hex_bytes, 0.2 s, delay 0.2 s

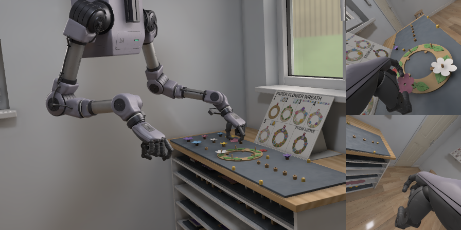R -81 369 1345, 0 100 0, 85 0 -52, 22, tips 15 21 109, 23 73 110, 5 43 74, -11 40 66, -27 37 59. L 275 463 1949, 0 100 0, -69 0 72, 23, tips 15 -21 108, 23 -74 109, 5 -44 68, -12 -41 61, -27 -39 55. Base. Camera 519, -1 16 99, 100 7 0

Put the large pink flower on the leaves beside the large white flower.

800800800800800800C4A80080080080080080080080080080080080080080080080780284B800800800C93800800800800800800800800800800800800800800800800800800
